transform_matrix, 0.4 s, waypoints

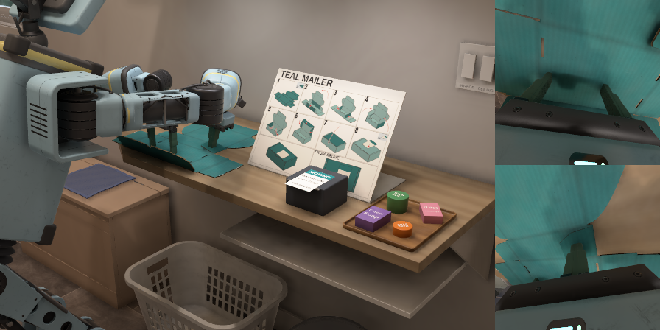R 631 -77 23, 0 23 -97, 0 -97 -23, 0. L 522 35 15, 1 0 -100, 0 -100 0, 92. Base. Camera -672 -1470 738, 67 64 -38, 68 -73 -2
right matrix: 1.000 0.000 -0.005 0.631 0.001 -0.972 0.234 -0.077 -0.004 -0.234 -0.972 0.023; gripper: 0.000
left matrix: 1.000 0.001 0.008 0.522 0.001 -1.000 -0.002 0.035 0.008 0.002 -1.000 0.015; gripper: 0.092
base: 0.000 0.000 0.000

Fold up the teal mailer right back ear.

right matrix: 1.000 0.006 0.023 0.638 0.003 -0.993 0.116 -0.092 0.024 -0.116 -0.993 0.069; gripper: 0.016
left matrix: 1.000 -0.001 -0.016 0.516 -0.002 -1.000 -0.019 0.035 -0.016 0.019 -1.000 -0.005
